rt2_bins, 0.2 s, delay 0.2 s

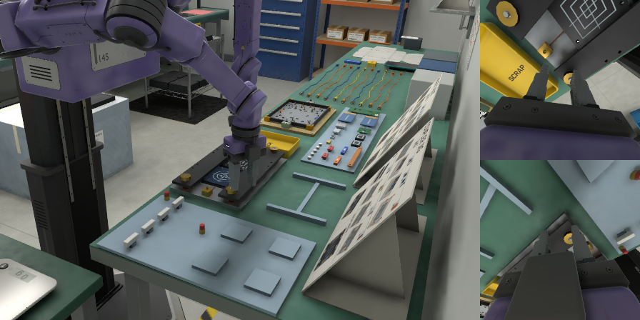R 458 33 77, 0 0 -100, -55 -84 0, 40. L 318 325 77, 0 0 -100, -79 -61 0, 40. Base. Camera 846 -834 597, -38 82 -44, 90 44 4

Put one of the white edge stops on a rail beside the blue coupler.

0 134 128 128 128 128 128 146 134 127 128 128 128 128 146 128 128 128
